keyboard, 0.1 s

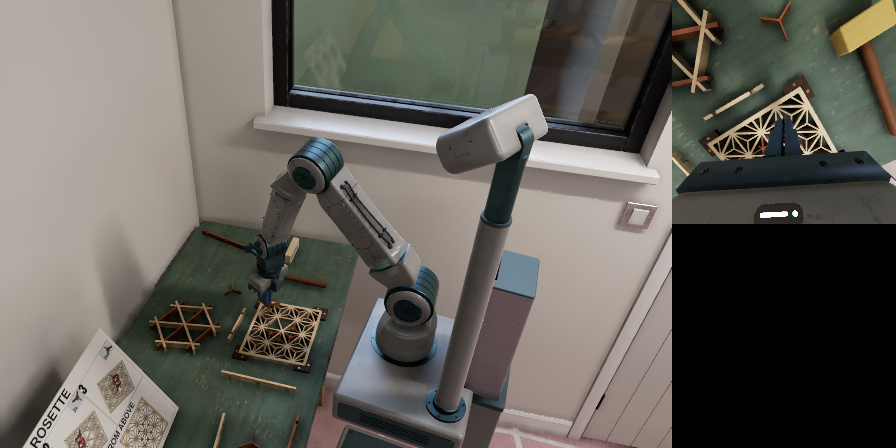R -148 1146 1165, -9 99 7, 62 0 78, 2. Base. Camera 2064, 3 59 80, 100 -5 0

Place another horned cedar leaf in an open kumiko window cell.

> d11 f7 s5 x1
